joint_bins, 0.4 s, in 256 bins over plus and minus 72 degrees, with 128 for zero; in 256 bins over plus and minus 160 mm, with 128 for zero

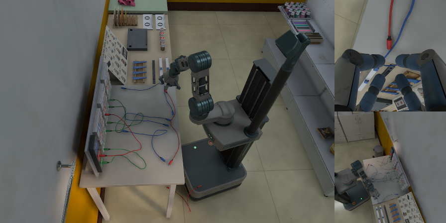R joints 4 78 11 131 -3 15 -49, 291 -397 896, 9 -38 -92, 83 -48 28, 32, tips 0 -25 157, 26 0 158, 0 26 157, -26 0 158. Torso joints 578. Base. Camera 750 764 2189, -23 -57 -79, -94 33 4

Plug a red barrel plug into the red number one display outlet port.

127 130 128 131 127 123 127 49 128 130 128 126 128 128 128 126 128 131 128 128 128 128 128 128
